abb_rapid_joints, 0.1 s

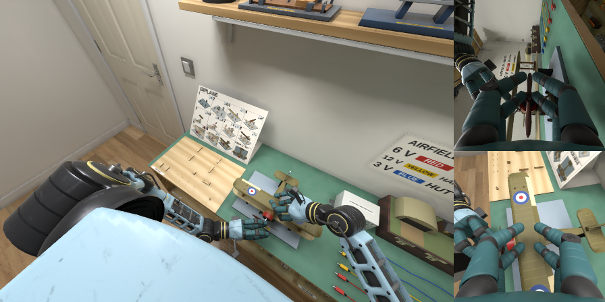R joints 13 32 -43 112 -125 62 -125, 391 -2 150, 13 66 -74, 98 -19 0, 14, tips 19 -15 131, 19 15 131, -19 15 131, -19 -15 131. L joints 15 38 -93 86 52 47 -23, 301 -5 82, 56 -83 1, -2 -2 -100, 7, tips 19 12 131, 19 -12 131, -19 -12 131, -19 11 131. Torso joints 856. Base. Head 33 52. Camera 114 41 730, 52 34 -79, 54 -84 0
T_ROB_R: MoveAbsJ [13.4,31.7,-43.0,112.2,-124.8,62.4,-125.0], vmax, fine, tool0;
T_ROB_R: g_MoveTo 14.4;
T_ROB_R: Set_thumb [18.6,-15.3,131.0];
T_ROB_R: Set_index [18.6,15.2,131.5];
T_ROB_R: Set_middle [-18.6,15.2,131.2];
T_ROB_R: Set_ring [-18.6,-15.0,131.3];
T_ROB_L: MoveAbsJ [15.5,38.3,-92.5,86.2,51.7,46.7,-22.6], vmax, fine, tool0;
T_ROB_L: g_MoveTo 7.0;
T_ROB_L: Set_thumb [18.6,11.7,131.0];
T_ROB_L: Set_index [18.6,-11.5,130.6];
T_ROB_L: Set_middle [-18.6,-12.2,131.3];
T_ROB_L: Set_ring [-18.6,11.5,131.0];
Set_torso [856.2];
Set_base [0.0,0.0,0.0];
Set_head [33.0,52.0];

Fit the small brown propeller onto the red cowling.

T_ROB_R: MoveAbsJ [13.3,31.6,-43.2,111.7,-124.9,62.1,-125.4], vmax, fine, tool0;
T_ROB_R: g_MoveTo 14.0;
T_ROB_R: Set_thumb [18.6,-15.0,131.0];
T_ROB_R: Set_index [18.6,15.5,131.2];
T_ROB_R: Set_middle [-18.6,15.7,132.0];
T_ROB_R: Set_ring [-18.6,-16.5,132.0];
T_ROB_L: MoveAbsJ [16.3,37.7,-93.1,84.5,50.6,47.9,-20.7], vmax, fine, tool0;
T_ROB_L: g_MoveTo 7.4;
T_ROB_L: Set_thumb [18.6,11.8,131.0];
T_ROB_L: Set_index [18.6,-11.8,130.7];
T_ROB_L: Set_middle [-18.6,-2.7,127.9];
T_ROB_L: Set_ring [-18.6,1.1,127.1];
